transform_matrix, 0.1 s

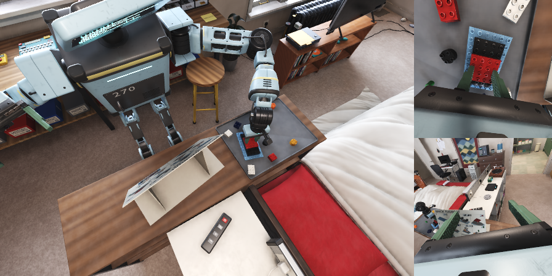R 385 -300 491, 86 39 -34, 42 -91 2, 110. L 487 395 55, 0 0 -100, -29 -96 0, 40. Base. Camera 775 -24 896, -42 24 -87, 48 88 1
right matrix: 0.300 0.420 0.856 0.385 0.163 -0.907 0.388 -0.300 0.940 0.023 -0.341 0.491; gripper: 0.110
left matrix: 0.957 -0.291 -0.004 0.487 -0.291 -0.957 0.004 0.395 -0.005 -0.002 -1.000 0.055; gripper: 0.040
base: 0.000 0.000 0.000

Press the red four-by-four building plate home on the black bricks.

right matrix: 0.302 0.420 0.856 0.387 0.164 -0.907 0.388 -0.299 0.939 0.023 -0.343 0.490
left matrix: 0.957 -0.291 -0.015 0.487 -0.291 -0.957 0.006 0.396 -0.016 -0.002 -1.000 0.033
